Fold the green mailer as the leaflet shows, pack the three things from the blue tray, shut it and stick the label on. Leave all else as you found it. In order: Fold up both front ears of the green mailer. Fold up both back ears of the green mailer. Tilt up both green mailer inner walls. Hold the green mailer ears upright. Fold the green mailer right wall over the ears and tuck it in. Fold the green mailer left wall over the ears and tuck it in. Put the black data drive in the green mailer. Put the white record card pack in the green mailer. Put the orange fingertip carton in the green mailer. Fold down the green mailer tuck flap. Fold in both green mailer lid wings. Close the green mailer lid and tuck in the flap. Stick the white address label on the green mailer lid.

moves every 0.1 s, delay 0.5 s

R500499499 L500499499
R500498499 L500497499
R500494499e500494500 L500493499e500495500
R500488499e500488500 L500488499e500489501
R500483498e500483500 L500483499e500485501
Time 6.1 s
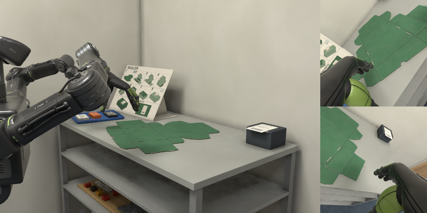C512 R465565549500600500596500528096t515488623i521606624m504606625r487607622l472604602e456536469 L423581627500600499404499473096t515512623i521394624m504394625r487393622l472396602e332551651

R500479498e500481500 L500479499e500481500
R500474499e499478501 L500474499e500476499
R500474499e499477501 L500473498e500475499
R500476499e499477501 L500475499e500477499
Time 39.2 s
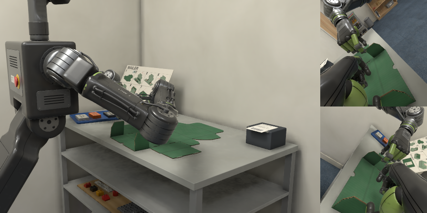C512 R485592578491599513444484581028t516518606i516579608m506543574r490540566l478540559e501563481 L461593613509599487444516582028t516482607i516421608m506457574r490460566l478461559e375559662

R541512506 L521511535
R538515511 L525514531
R536517515 L528517529
R534520518 L530519526
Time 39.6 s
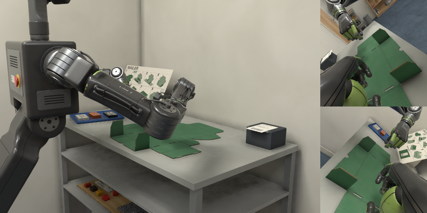C512 R504592576492599511444487582025t516519606i517575607m506543574r490540566l478540559e503559482 L467593632507599489444514582025t516481607i516425608m506457574r490460566l479461559e377556664

R532521518 L529520523
R524520515 L523519517
R515518510 L515518510
R506516505 L507516504
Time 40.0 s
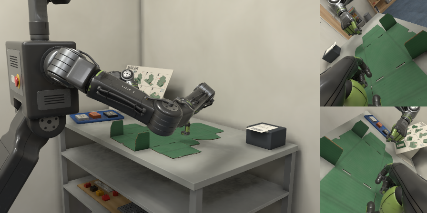C512 R522598580492599511444487582025t516519606i517575607m506543574r490540566l478540559e505560491 L477599647507599489445513582025t516481607i516425608m506457574r490460566l479461559e388557662

R500514502 L501514500
R498509500499500499500 L499509499
R499502499
Rt502500500 Lt501500500
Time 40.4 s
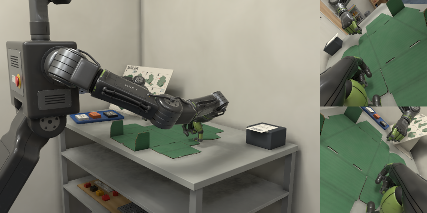C512 R535608587492599511444487582025t516519606i517575607m506543574r490540566l478540559e505559508 L489608656507599489445513582025t516481607i516425608m506457574r490460566l479461559e405557656

hold
hold
Lt500501500
R496500500 L499499498
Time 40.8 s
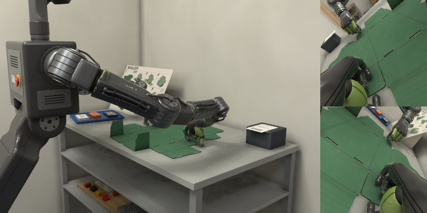C512 R536612588493599510444488582025t516519606i517575607m506543574r490540566l478540559e504560513 L490613657507599490445513582025t516480607i516425608m506457574r490460566l479461559e409557653

R491500503500502500500 L500499496500501500500
R490500504 L501499495
R492501504499501500500e501499500 L502499494501501501500
R495500503498500499500t500500501e502497503 L501499496503500502500
R496500503496500497500e501497504 L501499496504500502500t500499499e502495501
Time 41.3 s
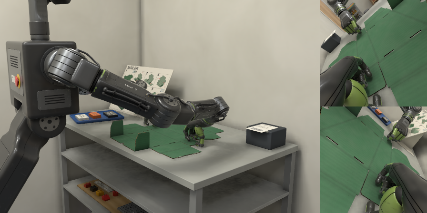C512 R537612588494599510443488582024t517519606i517575607m506543574r490540566l478540559e504559514 L490613657507599490445512582025t517481607i516425608m506457574r490460566l479461559e409557653

R496499502494500496500 L500497497506500503500
R496496502493500496500 L500495497507500505500t500498499
R497494502493500495500 L500493497508500505500t499497499
R497492502493500494500t499502498 L501492496508500505500
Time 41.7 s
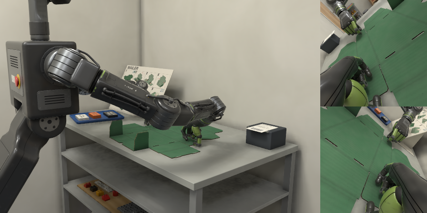C512 R534612590494599509445489583025t517519606i517575607m506543574r490540566l478540559e504560512 L491613656506599491445511583026t517482607i516425608m506457574r490460566l479461559e410557653

R496490502494500496500t499503498 L501490496506500504500t499497498
R495487503496500498500 L502487495503500502500
R496487504 L502488495502500501500t500497498
Rt499503498 L501493495
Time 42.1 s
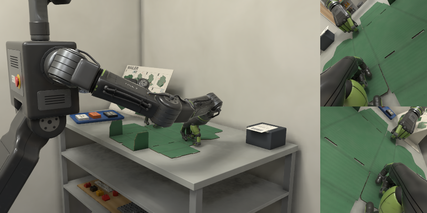C512 R534612590500600501445499583026t518518608i517574607m506543574r490540566l478540559e505558513 L491613656501600499445501583026t517482607i516425608m506457574r490460566l479461559e410555654

hold
Rt499503498 Lt500498499
Rt500503498 Lt501498499
R495493504502500501500 L502494495498501499500t502498499
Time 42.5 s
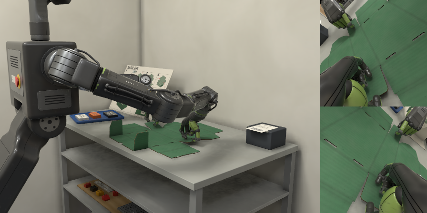C512 R534609590506599492445510583026t517518607i517574607m506543574r490540566l478540559e506555514 L491610656495600508445490583025t517481606i516425608m506457574r490460566l479461559e411553655

R493486508505500503500t501503498 L504487491495501496500
R490482511508499505500 L506482487492500495500
R488482513509499506500t501503498 L507483484490500494500t501498498
R487485515509500507500t501503498 L509485483490500494500
